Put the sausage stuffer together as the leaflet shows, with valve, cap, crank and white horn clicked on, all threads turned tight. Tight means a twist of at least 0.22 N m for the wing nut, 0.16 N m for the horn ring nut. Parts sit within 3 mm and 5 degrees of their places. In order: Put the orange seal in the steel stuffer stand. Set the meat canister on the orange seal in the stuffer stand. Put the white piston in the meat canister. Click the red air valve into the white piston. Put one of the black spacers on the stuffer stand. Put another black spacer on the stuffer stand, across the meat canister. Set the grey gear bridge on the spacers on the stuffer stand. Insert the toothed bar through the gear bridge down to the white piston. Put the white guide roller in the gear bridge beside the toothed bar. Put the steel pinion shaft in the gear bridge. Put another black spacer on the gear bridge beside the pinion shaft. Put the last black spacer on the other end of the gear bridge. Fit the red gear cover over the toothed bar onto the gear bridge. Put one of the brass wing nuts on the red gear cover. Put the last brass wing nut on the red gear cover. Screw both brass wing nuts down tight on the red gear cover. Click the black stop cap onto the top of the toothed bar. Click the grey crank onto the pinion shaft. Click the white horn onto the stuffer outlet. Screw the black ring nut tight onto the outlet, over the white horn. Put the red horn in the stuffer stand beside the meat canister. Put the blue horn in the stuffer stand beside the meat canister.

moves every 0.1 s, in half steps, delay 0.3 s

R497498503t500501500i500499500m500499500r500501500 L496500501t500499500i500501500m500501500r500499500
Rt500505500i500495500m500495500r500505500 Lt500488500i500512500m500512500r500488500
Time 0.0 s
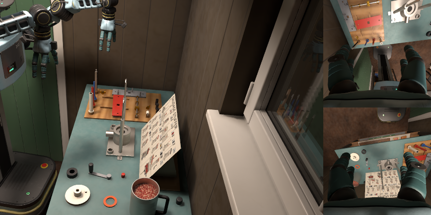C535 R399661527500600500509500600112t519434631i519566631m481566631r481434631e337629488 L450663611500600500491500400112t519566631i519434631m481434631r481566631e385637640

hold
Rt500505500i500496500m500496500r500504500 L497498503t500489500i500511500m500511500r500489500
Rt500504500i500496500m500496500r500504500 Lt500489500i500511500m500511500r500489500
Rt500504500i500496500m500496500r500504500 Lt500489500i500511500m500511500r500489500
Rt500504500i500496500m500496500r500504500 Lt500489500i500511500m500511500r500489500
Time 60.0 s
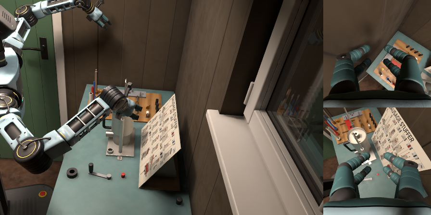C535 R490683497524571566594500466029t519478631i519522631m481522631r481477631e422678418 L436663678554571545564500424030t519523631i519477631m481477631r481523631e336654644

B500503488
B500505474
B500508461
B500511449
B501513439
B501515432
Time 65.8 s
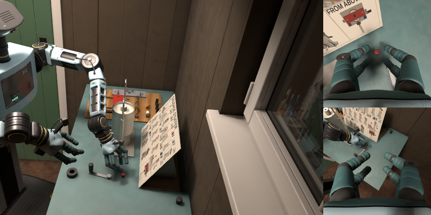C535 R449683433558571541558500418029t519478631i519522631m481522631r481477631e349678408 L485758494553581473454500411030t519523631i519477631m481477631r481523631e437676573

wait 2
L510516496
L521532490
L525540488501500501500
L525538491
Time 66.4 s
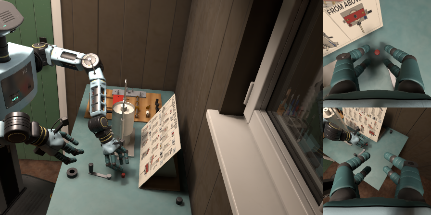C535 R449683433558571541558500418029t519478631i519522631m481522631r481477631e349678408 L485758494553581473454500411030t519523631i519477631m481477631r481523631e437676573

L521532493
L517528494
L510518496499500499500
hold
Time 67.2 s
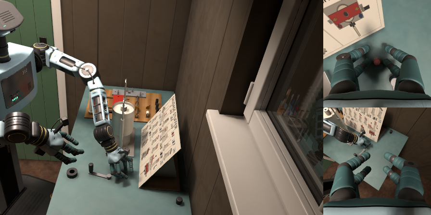C535 R449683433558571541558500418029t519478631i519522631m481522631r481477631e349678408 L492767490552581473454500411030t519523631i519477631m481477631r481523631e435685567

L500498503
Lt500494500i500505500m500505500r500495500
Lt500494500i500505500m500505500r500495500
Lt500494500i500505500m500505500r500495500
L499500501t500494500i500505500m500505500r500495500
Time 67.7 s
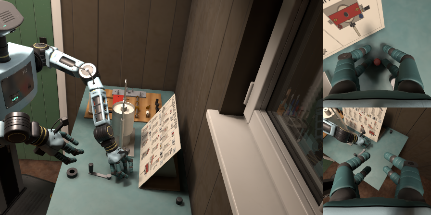C535 R449683433558571541558500418029t519478631i519522631m481522631r481477631e349678408 L492767490552581473454500411021t519518631i519481631m481481631r481519631e435685567

Lt500494500i500505500m500505500r500495500
Lt500494500i500505500m500500499r500500499
Lt500494500i500505500
Li500505500
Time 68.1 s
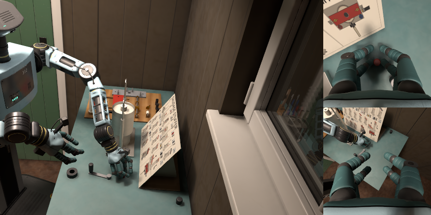C535 R449683433558571541558500418029t519478631i519522631m481522631r481477631e349678408 L492767490552581473454500411009t519511631i519486631m481485632r481515631e435686566

Li500505500
hold
L497492503t500491496i500512494m500512496r500488496
L497482503t500487493i500518490m500518493r500482493
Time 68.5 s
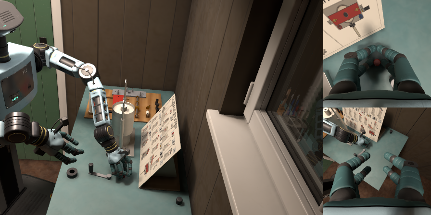C535 R450683433558571541558500418029t519478631i519522631m481522631r481477631e349678408 L492767490552581473454500411000t519505632i519491632m481484631r481516631e435686566

L499468504t500494497i500507496m500508498r500492498
L500456503t500498498i500503498m500503499r500497499
L499456501t500498499i500502498
Lt500498499
L497486503
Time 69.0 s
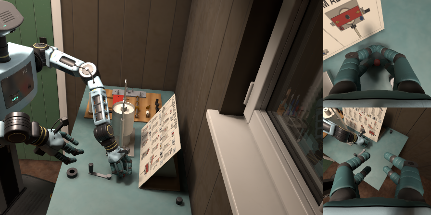C535 R449683433558571541558500418029t519478631i519522631m481522631r481477631e349678408 L492765490552581473454500411000t519504631i519493631m481486630r481514630e435684567

hold
hold
hold
L482474519500506500500
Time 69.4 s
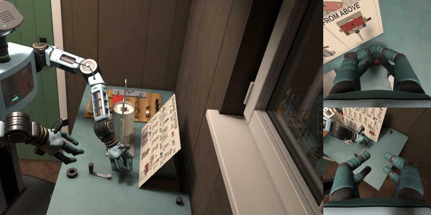C535 R449683433558571541558500418029t519478631i519522631m481522631r481477631e349678408 L492760490552581473454500411000t519504631i519491630m481485631r481515631e436681568

L462448536499514499500
L438418557497526500500t500498499e517414595
L422398572497536500500
L415386581497544500500
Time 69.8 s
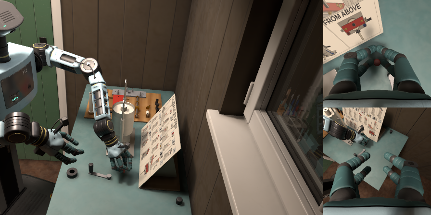C535 R450683433558571541558500418029t519478631i519522631m481522631r481477631e349678408 L491758491552581473453500412000t519504631i519491630m481485631r481515631e436680569

L413382586497550500500
L419380591497556500500
L427382597500562500500
L443382607500566500500
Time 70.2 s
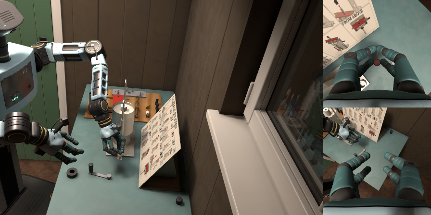C535 R449683433558571541558500418029t519478631i519522631m481522631r481477631e349678408 L479741502546580461436500423000t519504631i519491630m481485631r481515631e438665588

L460384612499570499500
L487392616497570500500
L512406613499568501500
L541426593499558501500
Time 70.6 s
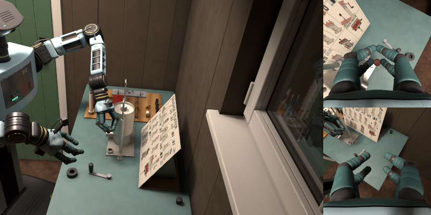C535 R449683433558571541558500418029t519478631i519522631m481522631r481477631e349678408 L467722518532579448414501449000t519504631i519491630m481485631r481515631e431655614

L556446566499546501500
L565468528500532503500
L564488501501522501500
L548514485e532502456
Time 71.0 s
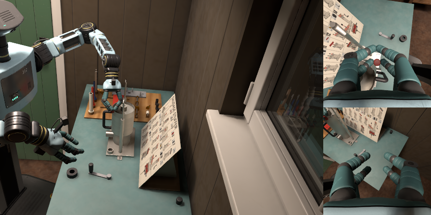C535 R449683434558571540558500418029t519478631i519522631m481522631r481477631e349678408 L470707536512579439402501482000t519504631i519491630m481485631r481515631e421661633

L531534486e524504467
L514532489t500498499i500501500
hold
L500508497t500493497i500509496m500512496r500488496
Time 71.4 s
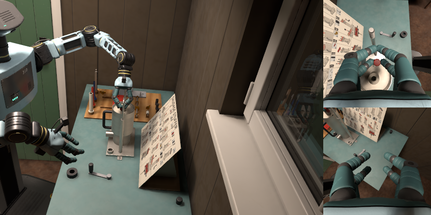C535 R450683434558571540558500418029t519478631i519522631m481522631r481477631e349678408 L479706537503579439400500495000t519505631i519493629m481485631r481515631e426662628

Lt500481489i500526484m500529484r500471484
Lt500472479i500539467m500542469r500458469
Lt500471478i500539465m500542466r500458466
Lm500542467r500458467
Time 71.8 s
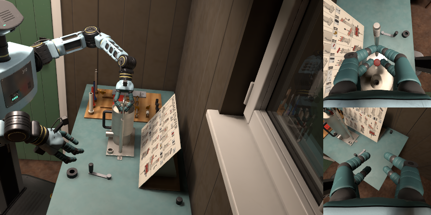C535 R449683434558571540558500418029t519478631i519522631m481522631r481477631e349678408 L481709536503579439400500495000t518504630i519493629m481486630r481514630e427663626

L500500503499500499500i500539465
L500500511496500499500
L500500520493500499500
L500498525493498499500
L499496524493500499500
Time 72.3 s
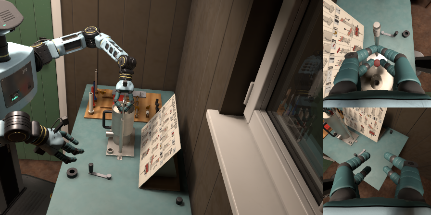C535 R449683434558571540558500418029t519478631i519522631m481522631r481477631e349678408 L481709536503579438400500495000t518503630i519494629m481487630r481513630e427663626

L497496517496500499500
hold
hold
hold
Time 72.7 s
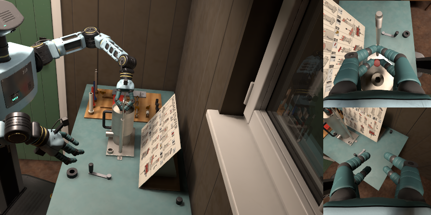C535 R450683433558571541558500418029t519478631i519522631m481522631r481477631e349678407 L481709539504576436400501495000t518503629i519494629m481487630r481513630e425665630

hold
Lt501476484i500534474m500536475r500464475
Lt501482488i500527481m500529482r500470482
L499500501510500501500t500488492i500519488m500522489r500478489
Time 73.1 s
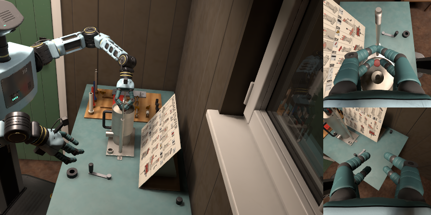C535 R450683433558571540558500418029t519478631i519522631m481522631r481477631e349678408 L481709540504576435400501495000t518503630i519494629m481487630r481513630e425665630

L499500501517500503500t500494497i500510495m500513495r500487495
Lt500501500i500499500m500503499r500497499
Lt500501500i500498500m500502499r500498499
Lr500497499
hold
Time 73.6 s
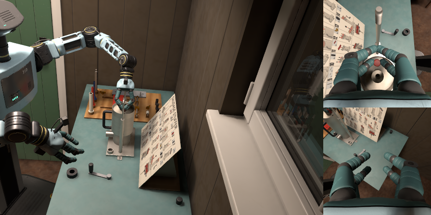C535 R450683433558571540558500418029t519478631i519522631m481522631r481477631e349678408 L481709540503579439400501495000t518504630i519493629m481486630r481514631e425664629

Lt500488493i500517490m500521490r500479490
Lt500478485i500532476m500536477r500464477
Lt500477483i500533473m500538473r500461473
Lt500484489i500525482m500531482r500469481
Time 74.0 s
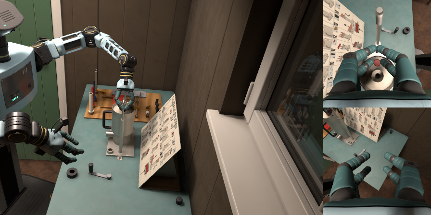C535 R449683433558571540558500418029t519478631i519522631m481522631r481477631e349678408 L481709540503580441400500495000t518506630i519491629m481485630r481515631e426663628

Lt500490494i500517489m500522488r500477488
Lt500497498i500508495m500514494r500486494
Lt500503502i500498501m500504499r500496499
Lt500504502i500495502m500502500r500498500
Lr500497499
Lt500498499i500503499m500507497r500492497
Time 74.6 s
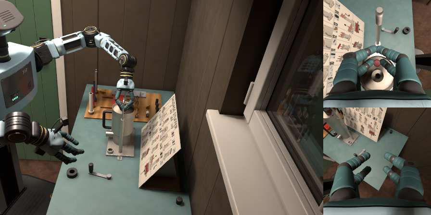C535 R450683433558571540558500418029t519478631i519522631m481522631r481477631e349678408 L481709540503580441400500495000t518505628i519493627m481486630r481514630e426663628

Lt500484491i500523486m500526486r500474486
Lt500473482i500537471m500540472r500460472
Lt500476482i500534471m500540470r500460470
Lt500482488i500527480m500533479r500466478
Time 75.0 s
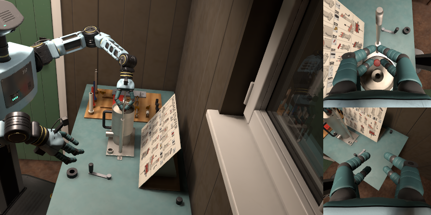C535 R450683433558571540558500418029t519478631i519522631m481522631r481477631e349678408 L481709540503580441400500495000t518506629i519491629m481486630r481514631e426663628

Lt500488493i500519488m500525486r500474486
Lt500495497i500510494m500517492r500483492
Lt500501500i500501499m500507497r500492497
Lt500504502i500495502m500501500r500498499
Lt500504502
Lm500503499
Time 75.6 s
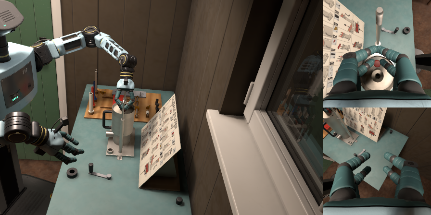C535 R450683433558571540558500418029t519478631i519522631m481522631r481477631e349678408 L481709540503580441400500495000t518504627i519494627m481487630r481513630e426663628

Lt500489494i500516491m500521490r500479490
Lt500476485i500533477m500536477r500464477
Lt500473480i500537468m500543467r500458467
Lt500479485i500530475m500538473r500463473
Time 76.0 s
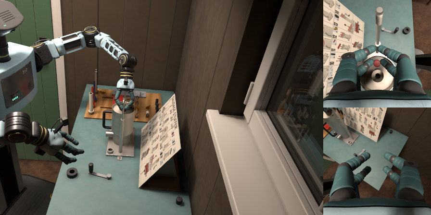C535 R450683433558571540558500418029t519478631i519522631m481522631r481477631e349678408 L481709540503580441400500495003t518508629i519490629m481485631r481515630e426663628

Lt500485490i500523483m500530481r500470481
Lt501491495i500515491m500513493r500487493
Lt501497499i500506497m500504498r500496498
L497500503501500501500t500511504i500488505m500494504r500506505
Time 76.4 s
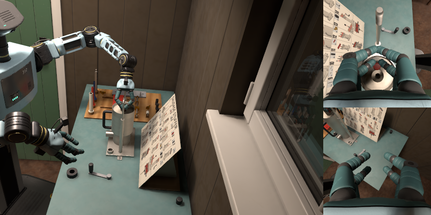C535 R450683433558571540558500418029t519478631i519522631m481522631r481477631e349678408 L481709540503580441400500495000t518504627i519494626m481495627r481505626e426663628

L499500501500500506500i500488505
L499500501496500510500t500509503i500489504m500496503
L500500500496500510500i500495501m500500501r500500501
Lt500501500i500499500r500497500
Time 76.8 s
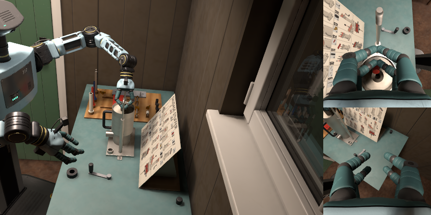C535 R450683433558571540558500418029t519478631i519522631m481522631r481477631e349678408 L481709540503581441400500495000t519506628i519493627m481493628r481506628e426663628

L499504501t500501500i500498500m500503500r500496500
L496512501t500503500i500496500m500503500r500496500
L497518503i500497500m500503500r500497500
L497520503t500499499i500502499m500503499r500497498
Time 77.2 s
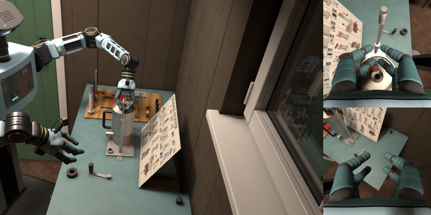C535 R450683433558571540558500418029t519478631i519522631m481522631r481477631e349678408 L481710540499580440400495495016t518515631i519483631m481490631r481509631e427664627

L499516501t500485493i500523490m500521488r500479487
Lt500473485i500539476m500536472r500465472
Lt500472482i500540469m500540463r500461463
Lt500482489i500527479m500535468r500466469
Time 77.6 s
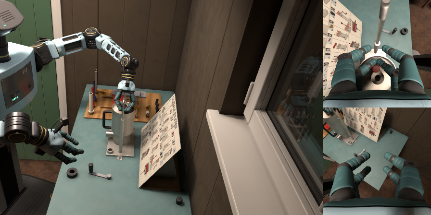C535 R449683433558571540558500418029t519478631i519522631m481522631r481477631e349678408 L481712540499580440400495495021t518517631i519480631m481492631r481506631e427665627

Lt500487493i500519487m500530476r500472477
Lt500493497i500512493m500523483r500480485
Lt500499500i500503498m500516490r500488491
Lt500505502i500494502m500507496r500497497
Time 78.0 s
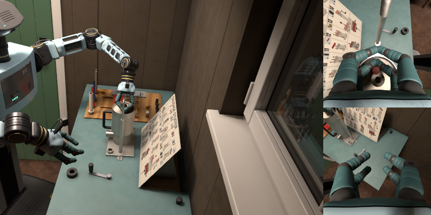C535 R449683433558571541558500418029t519478631i519522631m481522631r481477631e349678407 L481713540499580440400495495000t518506626i519496624m481494630r481501628e427665627

Lt500510504i500487505m500499500r500505501
Lm500499500
Lt500499500i500501500m500508495r500494496
Lt500482491i500524486m500526481r500476482
Lt500471482i500539471m500537466r500465467
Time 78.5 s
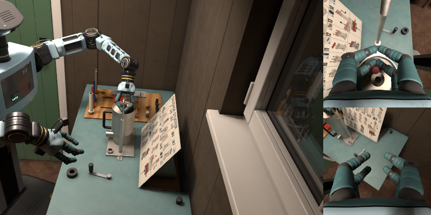C535 R450683433558571541558500418029t519478631i519522631m481522631r481477631e349678408 L481713540499580440400495495003t518511628i519491626m481492630r481504628e427665627

Lt500477485i500532475m500534468r500469469
Lt500484490i500524483m500531473r500473475
Lt500490494i500516489m500523481r500482485
Lt500496497i500508495m500516488r500490492
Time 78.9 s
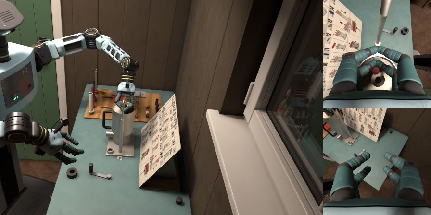C535 R450683433558571541558500418029t519478631i519522631m481522631r481477631e349678408 L481713540499580440400495495000t518506626i519496624m481494628r481502626e427665627

Lt500502501i500499500m500509495r500498499
Lt500507503i500490504m500501500r500506503
Lt500510504i500486505m500496502r500510505
Lt500507503i500489505m500495503r500509505
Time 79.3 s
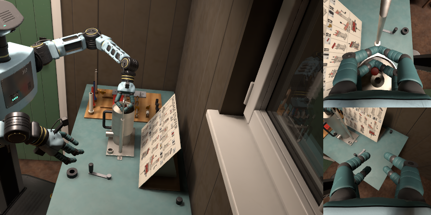C535 R449683433558571541558500418029t519478631i519522631m481522631r481477631e349678407 L481713540499580440400495495000t518507626i519496624m481492628r481500623e427665627

Lt500491496i500513494m500515491r500489493
Lt500476487i500533479m500532475r500470477
Lt500472483i500538471m500538467r500464469
Lt500481487i500527478m500534469r500468472
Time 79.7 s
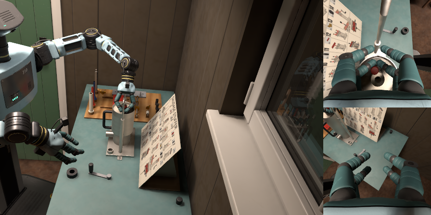C535 R450683433558571541558500418029t519478631i519522631m481522631r481477631e349678408 L481713540499580440400495495014t518515630i519485628m481489629r481508627e427665627

Lt500487492i500519487m500528478r500475481
Lt500493496i500511493m500521486r500483488
Lt500499499i500503498m500513492r500491494
Lt500505502i500494502m500504498r500499499
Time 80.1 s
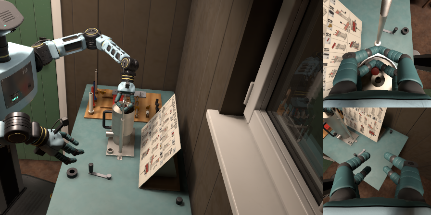C535 R450683433558571541558500418029t519478631i519522631m481522631r481477631e349678408 L481713540499580440400495495000t518506626i519497623m481493627r481502624e427665627

Lt500511505i500485506m500496503r500508505
Lm500496503r500507504
Lt500499500i500500501m500506497r500496498
Lt500481490i500524486m500526482r500476483
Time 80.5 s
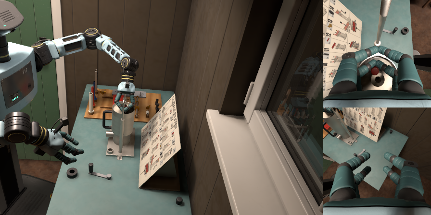C535 R450683433558571541558500418029t519478631i519522631m481522631r481477631e349678407 L481713540499580440400495495000t518508626i519495624m481492627r481503624e427665627

Lt500470482i500539471m500539466r500463468
Li500532474m500535468r500468471
Lt500485491i500523483m500531474r500473477
Lt501490495i500515491m500525482r500480485
